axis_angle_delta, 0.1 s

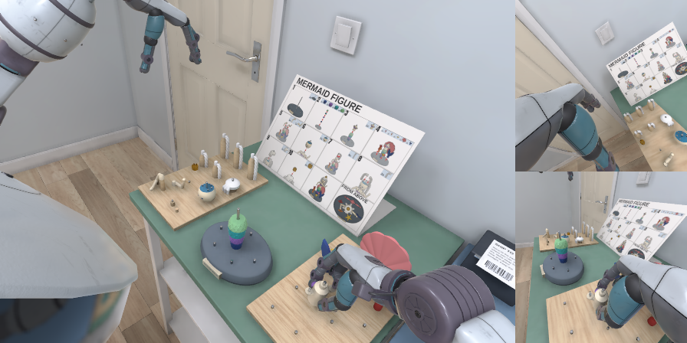R 598 -19 60, -26 31 -92, 73 69 3, 7, tips 15 38 152, 32 77 155, 9 54 85. L 636 562 330, 0 0 -100, -100 0 0, 119, tips 21 14 152, 30 -130 154, 6 -130 154. Camera 239 -167 609, 57 56 -60, 74 -67 8

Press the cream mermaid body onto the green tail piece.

right position: -0.5 1.8 2.4; rotation: 0.00 0.00 1.00 12.5; gripper: 0.0; thumb: 1.2 3.0 -1.0; index: -0.3 -3.2 -1.4; middle: 0.0 0.0 -0.3
left position: 0.0 0.1 -0.1; rotation: -0.59 0.56 0.58 0.1
